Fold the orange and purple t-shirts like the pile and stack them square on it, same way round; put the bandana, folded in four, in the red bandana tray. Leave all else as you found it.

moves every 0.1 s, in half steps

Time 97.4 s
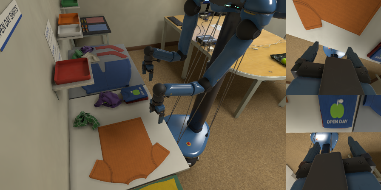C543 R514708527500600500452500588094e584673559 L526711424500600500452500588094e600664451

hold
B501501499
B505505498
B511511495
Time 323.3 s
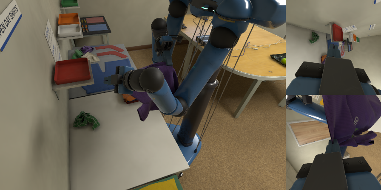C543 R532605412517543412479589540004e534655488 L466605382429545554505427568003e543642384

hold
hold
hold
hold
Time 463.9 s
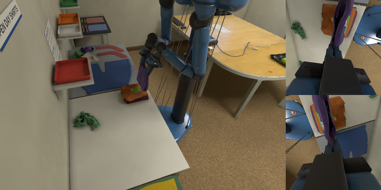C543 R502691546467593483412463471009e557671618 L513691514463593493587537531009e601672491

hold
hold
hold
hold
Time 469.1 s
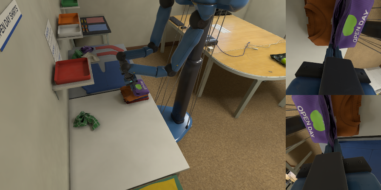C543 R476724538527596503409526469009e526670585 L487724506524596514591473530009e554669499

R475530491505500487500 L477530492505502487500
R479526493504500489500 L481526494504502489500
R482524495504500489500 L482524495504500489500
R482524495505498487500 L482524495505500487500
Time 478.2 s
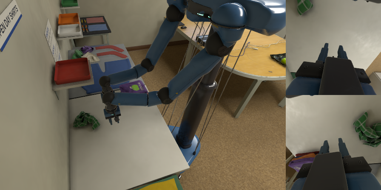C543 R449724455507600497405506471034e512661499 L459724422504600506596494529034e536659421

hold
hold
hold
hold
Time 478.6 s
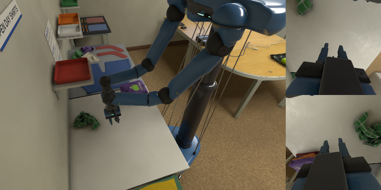C543 R449724454507600497405506471034e512661499 L459723422504600506596494529034e536659421

hold
hold
hold
R500498500e500510500 L500498500e500510500
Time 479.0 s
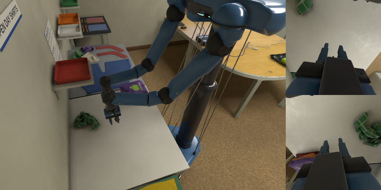C543 R449724455507600497405506471034e512661499 L459723422504600506596494529034e536659421

R500498500e500518500 L500498500e500518500
Re500524500 Le502526501
R500498500e500528500 Le500528500
Re500534500 Le500534500
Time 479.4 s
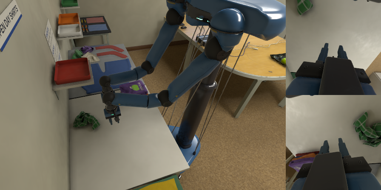C543 R449723455507600497404506471034e513666499 L459723422504600506596494529034e536665421

Re498536499 Le498536499
Re497538498 Le497538501
Re497538498 Le496538500
Re495538497 L500498500e496538500
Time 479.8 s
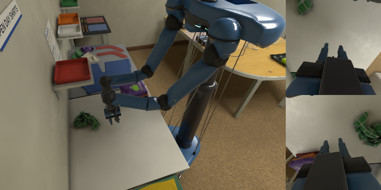C543 R449723455507600497404506471034e512674499 L459723422504600506596494529034e536673421

Re495536497 Le496536500
Re495532497 Le494534499
Re495528497 Le494530499
R500500500e495524497 Le496524500
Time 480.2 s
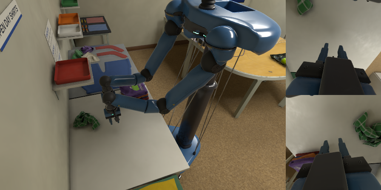C543 R449723455507600497404505471034e511681498 L459723422504600506596494529034e535680421

Re495520497 L500500500e496520500
L500502500e496514500
Le497508501
hold
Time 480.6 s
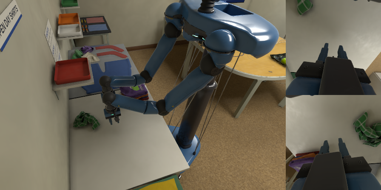C543 R449723455507600497405506471034e510685498 L459723422504600506596494529034e534684421

hold
hold
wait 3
R498502503500508504495 L506496497499500502496
R493504508498516508500 L511492492499500506500
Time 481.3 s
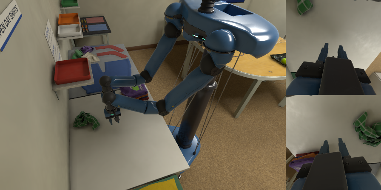C543 R449724455506600497404504473034e511685498 L459723422504600506596495529034e535684421

R489504512499524511500 L516490488498498508500
R485502514498528512500 L519488487498498508500
R485504514498530512500 L519488487497498510500
R483506513498532512500 L520488486497498510500
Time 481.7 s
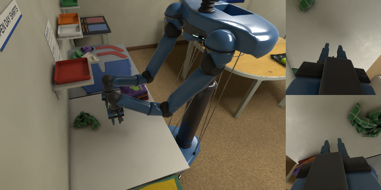C543 R446725458496600495400496493029e514687501 L463721419497600504595502530030e540688420

R481504513498532512500 L518488485497498510500
R480504514498530512500 L518488485498498508500
R481506513498530512500 L520488486498500508500
R481506513498532512500 L520486486497500510500
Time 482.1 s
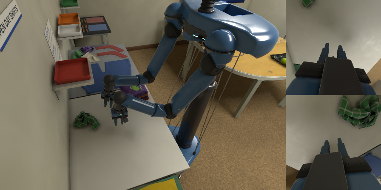C543 R441726461486599495402487517029e516689503 L467718416490599502595509531030e546691419

R481504513496532511500 L521488487495498509500
R481504513495532509500 L519488487496498507500
R480506512493532508500 L519488487498500508500
R479506509492530507500 L519488487498500508500
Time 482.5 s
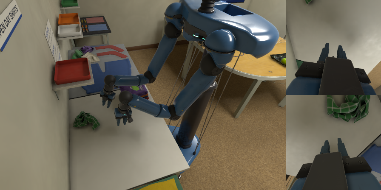C543 R437727463478597496411481541029e517690504 L471715413483599500594516531030e552693419

R477506508492530507500 L519488487498498508500
R477506508492532507500 L517488487498498508500
R479506509490532506500 L517488487498500508500
R480504507490532506500 L518490489497500505500
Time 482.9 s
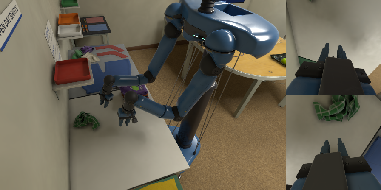C543 R432728465472596495424481562029e517690505 L475713410477597498592522532030e558695419

R478506506492532507500 L518490489497500505500
R476506505492530507500 L516490488498500508500
R476504505490530506500 L516492488499500506500
R479504504491532504500 L515490490497500505500
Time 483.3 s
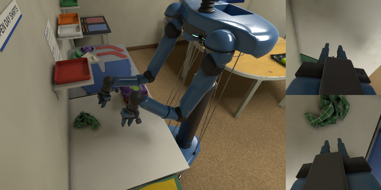C543 R427730466467594496442483580029e516690505 L478710407472596497591527531030e562696419

R479504504491532504500 L514490492497500505500
R477504503491532504500 L514492492499500506500
R479506504491532504500 L513492489499498506500
R477504503491532504500 L513492489497500505500
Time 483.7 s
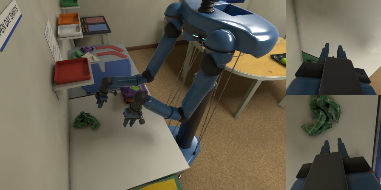C543 R422731467463593498464488592029e514689505 L481709405468595495589532532030e566697419

R478504502489532503500 L514492492498500503500
R478504502489530503500 L513492493498500503500
R478506502491530504500 L511492492498500503500
R478504499491530504500 L511492492498500503500
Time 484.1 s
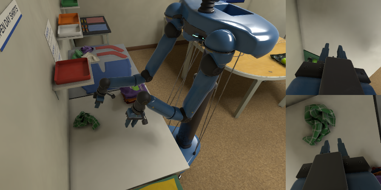C543 R418732468461592500487494599029e511687504 L484707404465593494588535531030e569698419

R480502498489526503500 L510494494500500504500
R487502499492520502500 L507496495
R493502501497512501500 L504498497499500502500
hold
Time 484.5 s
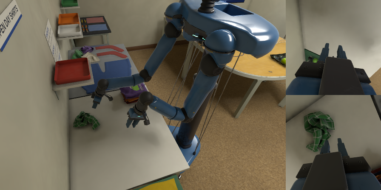C543 R414733468459591501503500600029e509686503 L486706402463593493588537531030e571698419

hold
hold
R502504501 L500504500
R502516501e502520501 L500516500e498518499
R500534500e502538501 L502534501e498536499
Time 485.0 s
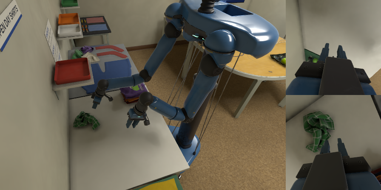C543 R414735468459591502503500600029e509687503 L486708402463593493588538531030e571700419

R500546500e500546500 L500546500e500544500
R498548499e500542500 L500548500e504542500
R500546500e502542501 L500546500e504542500
R500536500e502542501 L500536500e497540498
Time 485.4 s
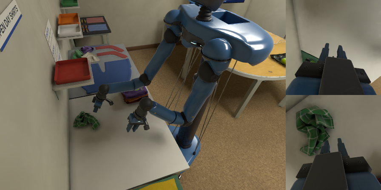C543 R414745468460591502503499600029e509697503 L486718402463593493588538531030e572709419

R500520500e500534500 L502520501e492532498
hold
L500500500
hold
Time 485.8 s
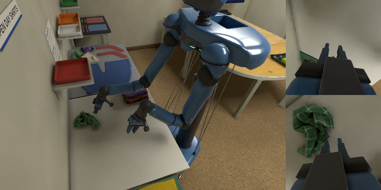C543 R414748468459591502503500600029e509701503 L486721402463592493587538531030e571713419

hold
hold
R489500499499500497500
R478500499498500495500
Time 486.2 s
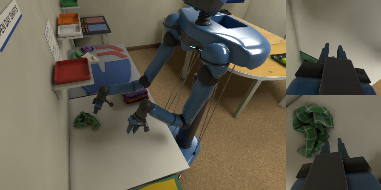C543 R413748468460592501503500600029e508700502 L486721402463593493588538531030e571713419

R466500499498500495500
R460502498499498493500
R457502499499498493500
R459504500499500493500
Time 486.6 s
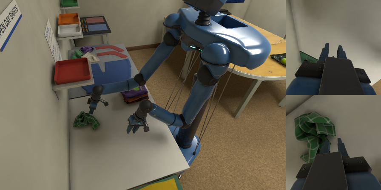C543 R405748467465594501502500600029e498693500 L486721402463593493588538531030e571713419

R466508499499500493500
R473512499499500493500
R482516499
R488518500499500497500
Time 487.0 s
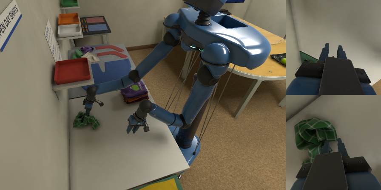C543 R399751467469595500502500600029e490684498 L486721402463593493588538531030e571713419

R494518499499500497500
R498514499
R500508500
hold
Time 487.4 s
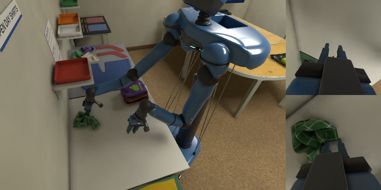C543 R398754467471596500502501600029e487681497 L486721402463593493588538531030e571713419

R500500500
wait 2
R500504500
R498506499
R497506501
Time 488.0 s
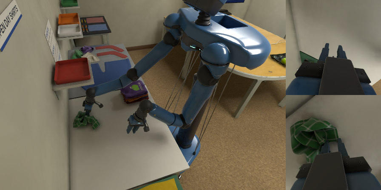C543 R398755467471596500502501600029e487680497 L486721402463593493588538531030e571713419

R497504501
hold
R500500500
hold
R500502500
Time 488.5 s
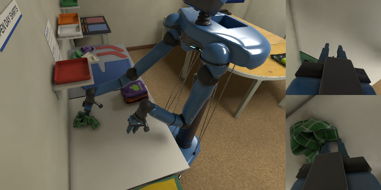C543 R397756467471596500502501600029e486679497 L486721402463593493588538531030e571713419

R500502500
hold
hold
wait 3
R501492503
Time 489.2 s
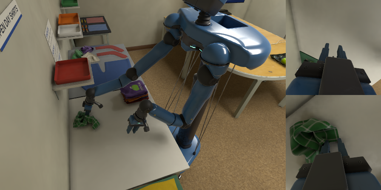C543 R397756467471596500502501600029e486679497 L486721402463593493588538531030e571713419

R501480507
R498474508
R499476506
R502486505503500499500
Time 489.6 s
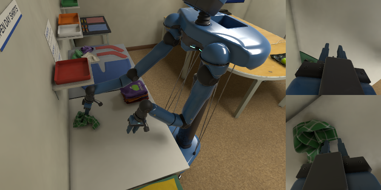C543 R397752469471596500502501600029e487682498 L486721402463593493588538531030e571713419

R501494503
hold
hold
hold
hold
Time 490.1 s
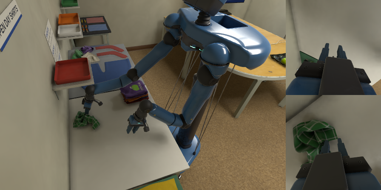C543 R397751469471596501502499600029e487681498 L486721402463593493588538531030e571713419

R500498500 L500504500
Re503518502 L500514500e500514500
Re505534503 L500524500e498526499
Re505540503 L500528500e497532498
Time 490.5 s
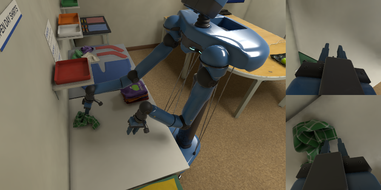C543 R397751469471596501502500600029e488685498 L486725402463593493588537531030e571716419

Re503536502 L500530500e498532499
Re502534501 L500530500e500532500
Re502530501 L502526501e500528500
Re500522500 L502520501e498520499
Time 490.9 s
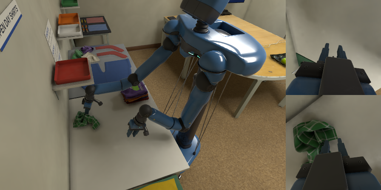C543 R397751469471596501502500600029e488693498 L486731402463593493588538531030e571723419

L500512500e500512500
R500500500
hold
hold
hold
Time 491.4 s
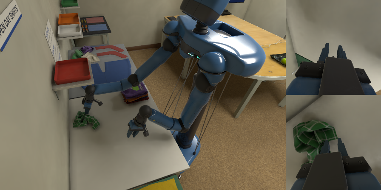C543 R397751469471596501502499600029e488694498 L486732402463593493588538531030e571725419

R495500502498498499500
R487500502498494499500
R481500505500490500500
R478500506501488498500
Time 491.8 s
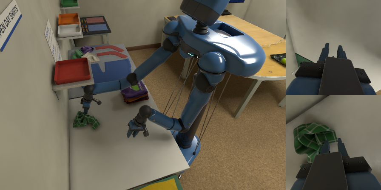C543 R394751470472596499497500600029e486692499 L486732402463593493588538531030e571725419

R479502504499488497500
R480504503498490499500
R487510502500494500500
R495512502
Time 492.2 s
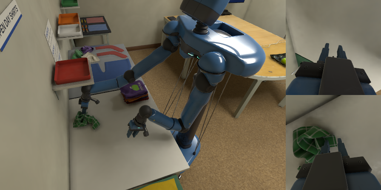C543 R390753470473596497491500600029e481686499 L486732402463593493588538531030e571725419

R497512501
R500512500
hold
hold
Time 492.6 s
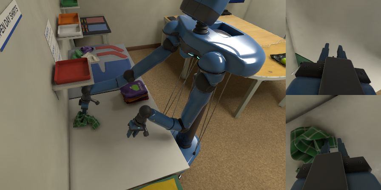C543 R390755470473596497491500600029e481684499 L486732402463593493588538531030e571725419

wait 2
R500502500
R497504501
R497506501
hold
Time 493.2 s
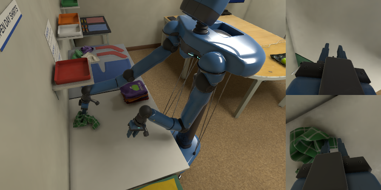C543 R390756470473596497491500600029e480683498 L486732402463593493588538531030e571725419

R500504500
hold
hold
R500504500
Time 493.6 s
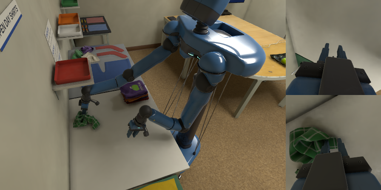C543 R390756470472596497491500600029e479683498 L486732402463593493588538531030e571725419

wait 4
R500504500500500500471
hold
hold
hold
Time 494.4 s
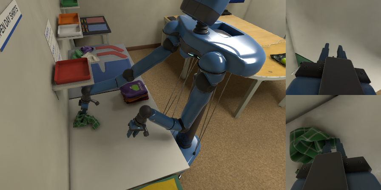C543 R390756470472596497491501600014e479682498 L486732402463593493587538531030e571725419

hold
hold
hold
R502506501
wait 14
R503502502
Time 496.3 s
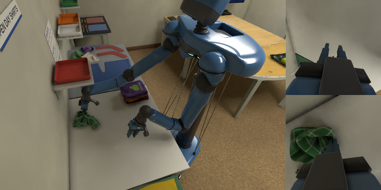C543 R390756470472596497491500600003e479683498 L486732402463593493587538531030e571725419

R507494504
R515486506501500503500
R521480507
R532478504500498500500 L502498501
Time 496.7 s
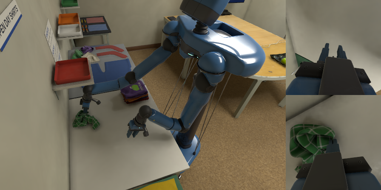C543 R393753471471596497491500600002e484690500 L486732402463593493588537531030e571725419

R542476503500496500500
R553478500500496500500
R559480497501494498500
R561484493501492498500
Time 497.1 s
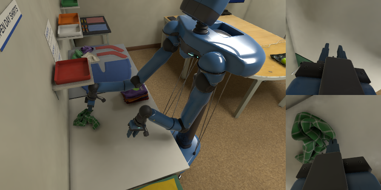C543 R403748471471596496487500599002e494701502 L486732402463593493588538531030e571725419

R560486490501492498500
R560486490500492496500
R561486489500492496500
R561486486500492496500
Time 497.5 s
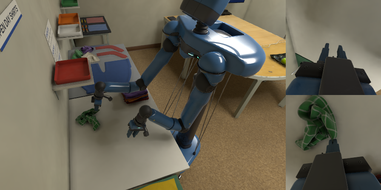C543 R417745469473596495481500598002e503708503 L486732402463593493588537531030e571725419

R560486488500492496500
R561486486501492494500
R562488484502492492500
R560490483502490492500
